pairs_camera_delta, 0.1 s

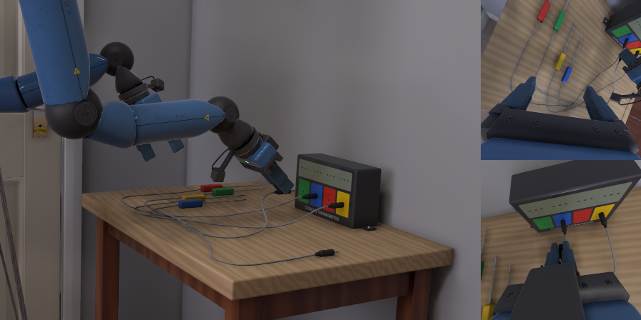R 92 54 1621, 59 65 48, 52 16 -84, 10. L -174 -22 1691, 43 89 18, 68 -18 -71, 94. Base. Camera 384, 5 -99 -16

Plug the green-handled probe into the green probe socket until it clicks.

R: position x=+1 y=+2 z=+35 rotation rx=+0.1 ry=-0.2 rz=+0.1 grip=-10 | L: position x=+0 y=+0 z=+0 | base forward=+0 left=+0 turn_left=+0.0
